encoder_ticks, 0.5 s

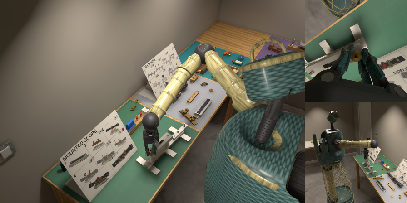R joints 98 40 61 126 81 67 134, 555 -100 135, 0 0 -100, 75 66 0, 24. Torso joints 835. Base. Camera 46 705 1347, 39 -63 -66, -85 -53 1
3163,2507,2737,3477,2964,2808,3573,24,835,0,0,2048

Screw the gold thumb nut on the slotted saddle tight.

3155,2511,2748,3477,2961,2818,3903,0,836,0,0,2048
